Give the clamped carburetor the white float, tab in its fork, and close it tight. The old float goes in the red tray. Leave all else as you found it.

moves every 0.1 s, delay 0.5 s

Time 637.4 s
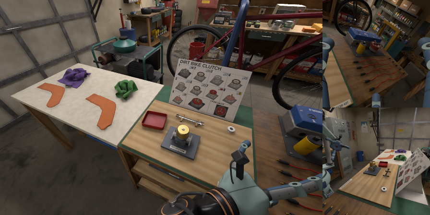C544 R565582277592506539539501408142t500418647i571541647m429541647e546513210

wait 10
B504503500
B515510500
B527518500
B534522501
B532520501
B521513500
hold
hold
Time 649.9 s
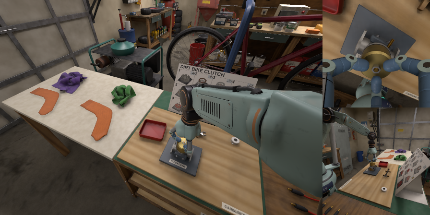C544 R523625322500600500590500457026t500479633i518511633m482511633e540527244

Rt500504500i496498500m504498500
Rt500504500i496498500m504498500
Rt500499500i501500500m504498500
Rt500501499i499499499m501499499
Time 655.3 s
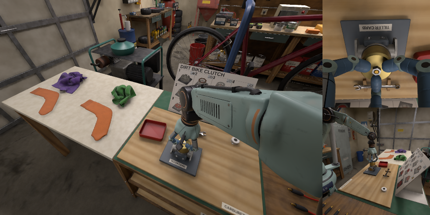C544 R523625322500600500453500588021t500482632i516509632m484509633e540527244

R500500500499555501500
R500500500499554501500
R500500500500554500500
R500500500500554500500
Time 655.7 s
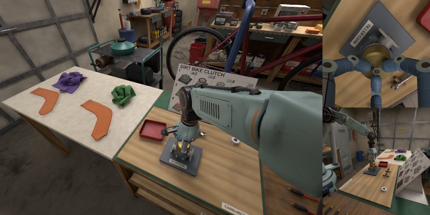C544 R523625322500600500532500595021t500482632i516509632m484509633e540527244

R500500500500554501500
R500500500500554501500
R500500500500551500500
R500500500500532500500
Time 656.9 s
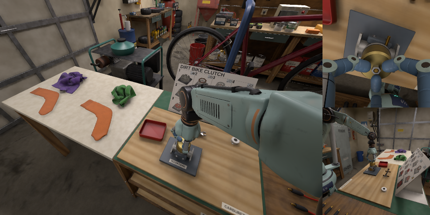C544 R523625322500600500579500439021t500482632i516509632m484509633e540527244

R500500500500459500500i501500500m505497500
R500501500500451499500t500502499i498498498m503499498
R500501501500448499500t500505497i495497496m505499496
R500501501500447500500t500507496i492495494m506498494
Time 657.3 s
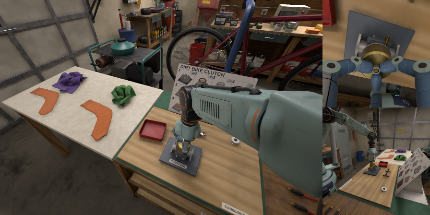C544 R523625322500600500578500437013t500486632i513508632m488507633e540527244

R500500501500448500500m507497495
R500500500500448499500i494495495
R500500500500448499500t500504498
R500500500500448500500
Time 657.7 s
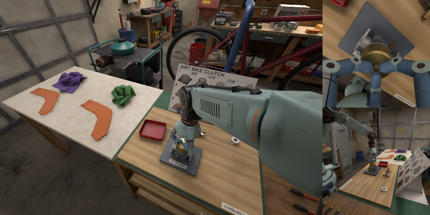C544 R523625322500600500598500483010t500486633i512507633m490505633e540527244

R500500500500449500500
R499500500500448499500
R499500500500447499500
R499500500500447500500
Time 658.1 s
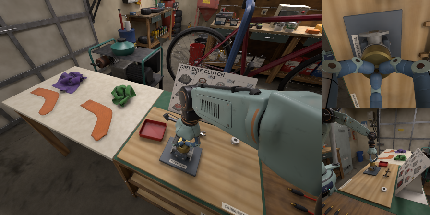C544 R523625322500600500583500557008t500488632i511507632m490505632e540527245

R499500500500449500500
R500500499500448499500
R500500499501447499500
R499500499500447500500
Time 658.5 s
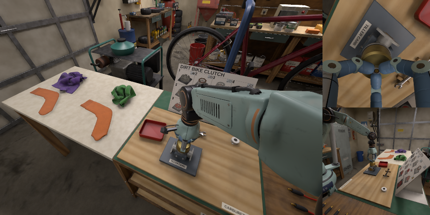C544 R523625322500600500520500598008t500488632i511507632m490505632e540527245

R500500499500449499500
R500500499500449499500
R500500499500448499500
R500500499500447500500
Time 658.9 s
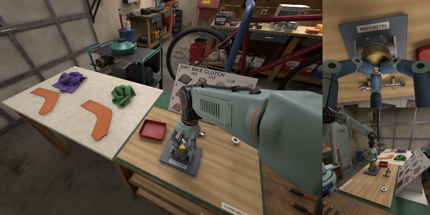C544 R523625322500600500446500584008t500488632i511507632m490505632e540527245

R500500499500449500500i494494496m508497495
R500500499501448499500
R500500499501448499500
R501500499500448499500
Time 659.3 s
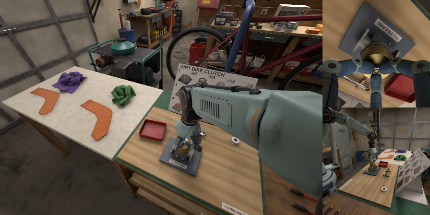C544 R523625322500600500403500522008t500488632i511507632m490505632e540527244

R501500499500448499500
R501500499500449500500
R501500500500452500500t500503498i496496496m505498496
R501500500500472500500t500501499i498499499m502499499
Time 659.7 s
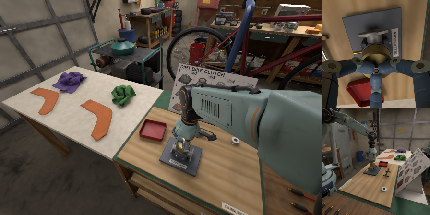C544 R523625322500600500410500456008t500488632i511506632m490505632e540527244

R501500500500496500500t500499500i501501500m499500500
R501501500500523500500t500497500i503502500m497502500
R501501500500544500500t500495500i504502500m496503500
R500500500500553500500
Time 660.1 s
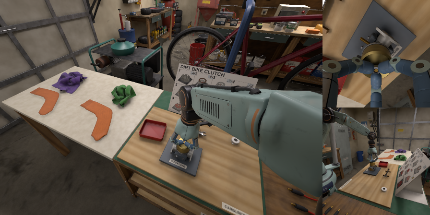C544 R523625322500600500476500403008t500487632i511506632m490506632e540527244

R500500500500554501500t500498500m498501500
R500500500500555501500i501501500m498501500
R500500500500554501500
R499500500500554500500
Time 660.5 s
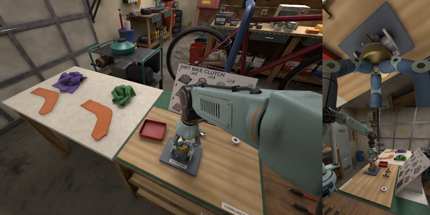C544 R523625322500600500486500401012t500486632i512507632m488506633e540527244

R500500500499554500500
R500500500499555501500
R500500500500554501500
R500500500500554501500
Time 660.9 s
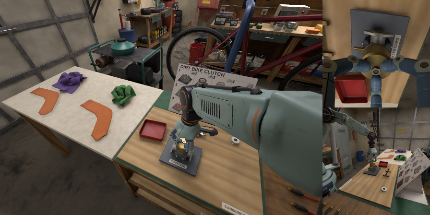C544 R523625322500600500419500441019t500482632i515508632m485509633e540527244

R500500500500554501500
R500500500500555501500
R500500500500555500500
R500500500499555500500
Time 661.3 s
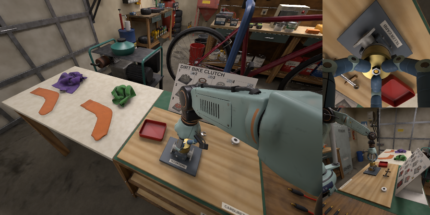C544 R523625322500600500402500518020t500482632i516509632m484509633e540527244

R500500500499554501500
R500500500500554501500
R500500500500555501500
R500500500500554501500
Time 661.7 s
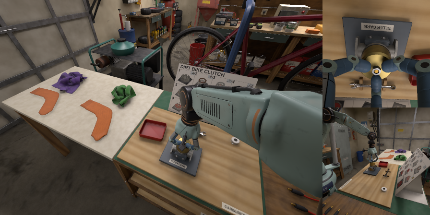C544 R523625322500600500445500583020t500482632i516509632m484509633e540527244

R500500500500555500500
R500500500500554500500
R500500500500553501500
R500500500500554501500
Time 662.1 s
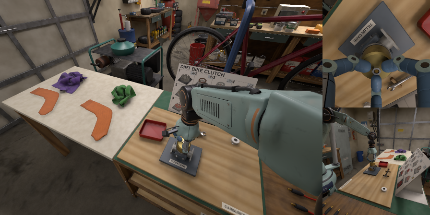C544 R523625322500600500523500597020t500482632i516509632m484509633e540527244

R500500500500555501500
R500500500500553500500
R500500500500550500500
R500500500500532501500
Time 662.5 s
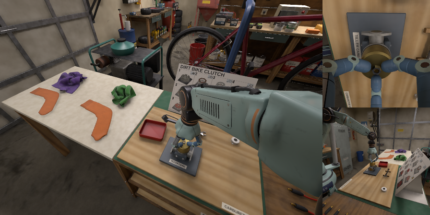C544 R523625322500600500587500550020t500482632i516509632m484509633e540527244

hold
hold
hold
R500500500500504500500t500505500i496498500m505497500
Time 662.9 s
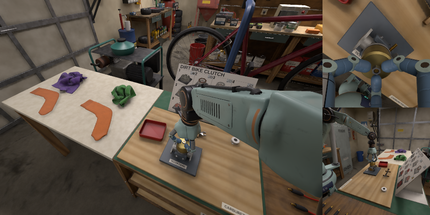C544 R523625322500600500596500472020t500482632i516509632m484509633e540527244

R500500500500507500500
Rt500505500i496498500
R500500500500496500500t500504500i496498500m505497499
R500500500500478499500t500499500i496497500m505497500
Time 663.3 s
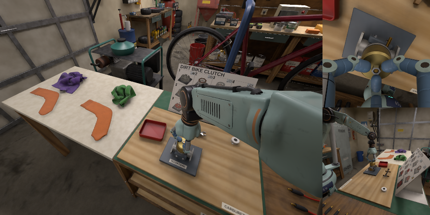C544 R523625322499600500584501446020t500482632i516509632m484509633e540527244

R500500500500459499500t500500499i498499498m502499498
R500500500500450499500t500503497i496497496m505498495
R500500500500449500500t500506496i494496494m507497493
R500500500500450500500t500505497m507497495
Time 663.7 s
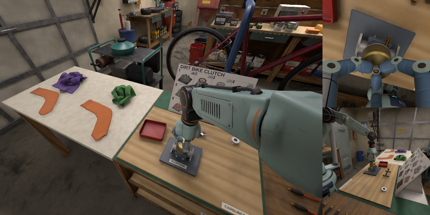C544 R523625322500600500581501441011t500486632i512507633m488507633e540527244

R500500500500449499500
R500500500500449499500i494496496
R499499500500448500500
R499499500500449500500
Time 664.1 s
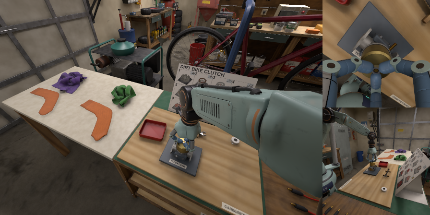C544 R523625322500600500599500489010t500486632i511507632m489506633e540527244

R500500500500449499500
R500500500500449499500
R500500500500449500500
R500500499500449500500
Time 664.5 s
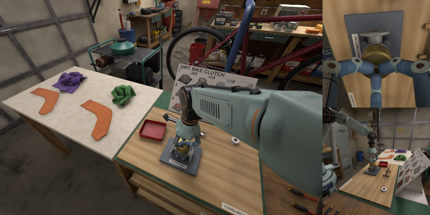C544 R523625322500600500580500560008t500487631i511507632m490506632e540527244

R500500499501449499500
R499500499501449499500
R500499499500449499500
R500500499500448499500
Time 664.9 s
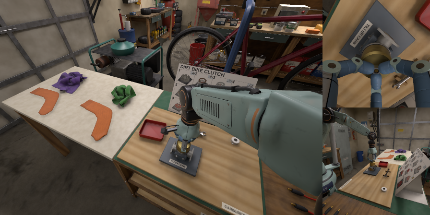C544 R523625322500600500516500599008t500488631i511507632m490506632e540527245

R500500499500449499500i495495495
R500500499500449500500
R500500499500449500500
R500499499500448499500
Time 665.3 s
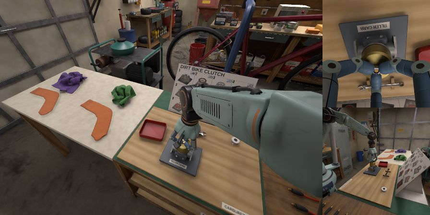C544 R523625322500600501444500583008t500488631i510507632m490506632e540527244

R500499499500448499500
R500500500500450499500
R500500500501449500500
R500500500501450500500
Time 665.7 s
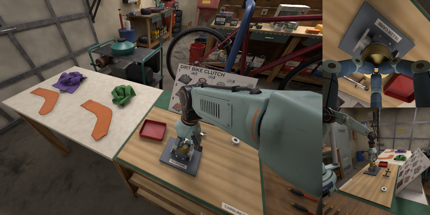C544 R523625322500600500402500521008t500488631i510506632m490506632e540527244

R501500499500448499500
R501500500500448499500
R500500500500452500500t500503499i496497498m505497497
R500500500500472500500t500501499i499499499m502499499
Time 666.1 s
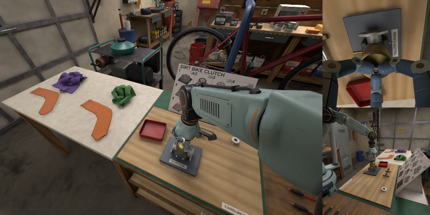C544 R523625322500600500416500446008t500488632i511506631m490506632e540527245

R500500500500496500500t500499500i501501500m499501500
R500500500500523500500t500497500i503502500m497502500
R501500500500544501500t500496500i504502500m496502500
R500500500500553501500
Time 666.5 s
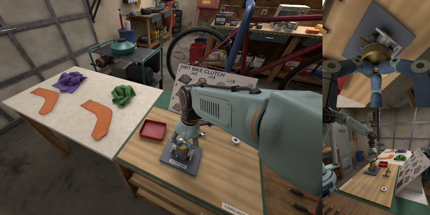C544 R523625322500600500475500403008t500487632i511506631m490506632e540527244

R500500500500555500500m497502500
R500500500500554500500t500499500
R500500500500555501500i501501501
R500500500500553501500t500499501
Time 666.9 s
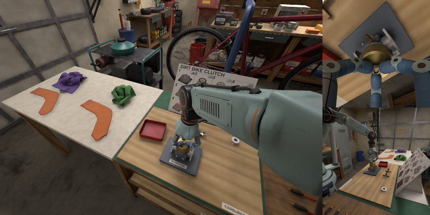C544 R523625322500600500486500401012t500486632i512507632m488507632e540527244

R500500500499554501500
R500500500499554501500
R500500500500555500500
R500500500500555500500
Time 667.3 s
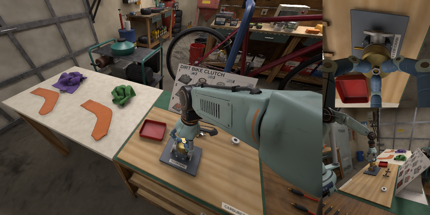C544 R523625322500600500418500442019t500483632i515508632m485509632e540527244

R500500500500554501500
R500500500500555501500
R500500500499554501500
R500500500499553501500
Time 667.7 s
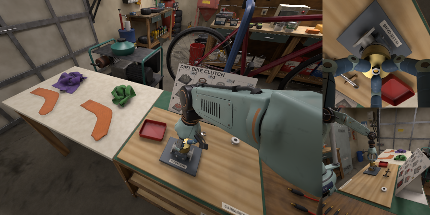C544 R523625322500600500402500518021t500482633i516509632m484509632e540527244

R500500500500554501500
R500500500500554500500
R500500500500554500500
R500500500500554501500
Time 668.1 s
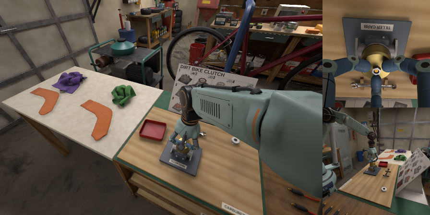C544 R523625322500600500438500579021t500482633i516509632m484509632e540527244

R500500500500554501500
R500500500500554501500
R500500500500555501500
R500500500500554500500
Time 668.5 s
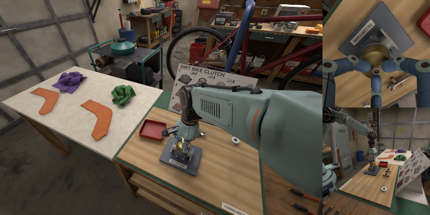C544 R523625322500600500524500597021t500482633i516509633m484509632e540527244

R500500500499554500500
R500500500500554501500
R500500500500550501500
R500500500500531500500
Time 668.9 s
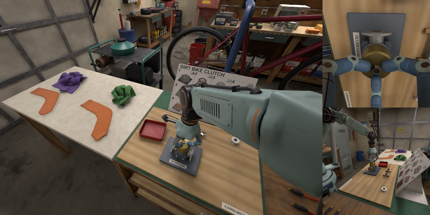C544 R523625322500600500587500550021t500482633i516509633m484509632e540527244

R500500500500512500500
hold
hold
R500500500500503500500t500505500i496498500m504498500
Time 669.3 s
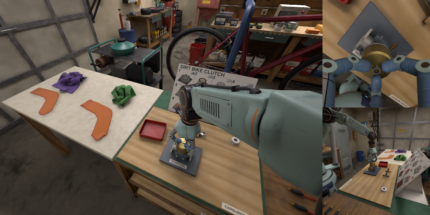C544 R523625322500600500596500471021t500482633i516509633m484509632e540527244

R500500500500507500500
Rt500505500i496498500m504498500
R500500500500497500500t500505500i496497500m504497500
R500500500500478500500t500499500i496497500m504497500
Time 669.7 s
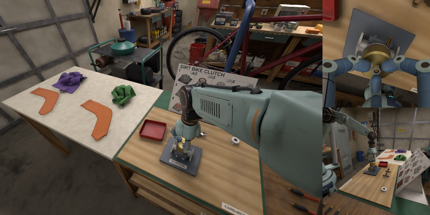C544 R523625322500600500584500445021t500482633i516509633m484509632e540527244

R500500500500459499500t500500499i499499499m501500499
R500500500500450499500t500503497i497498497m503499497
R500500500500449500500t500506496i495497495m506498495
R500500500500449500500t500506496i493495494m507497495
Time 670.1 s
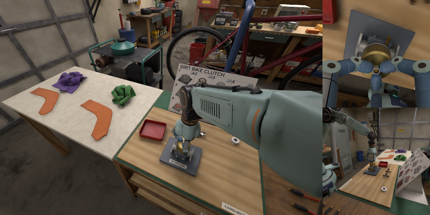C544 R523625322500600500580500440012t500486633i513507633m488507633e540527244

R500500500500449499500t500505497
R500500500500448499500i494496496
R500500500500448500500
R500500500500448500500
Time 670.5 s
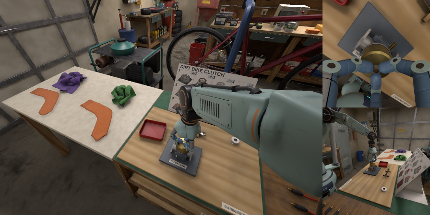C544 R523625322500600500599500487010t500487633i511507633m489506633e540527244

R500500500501448500500
R500500500501448499500
R500500500500449499500
R500500500500448499500
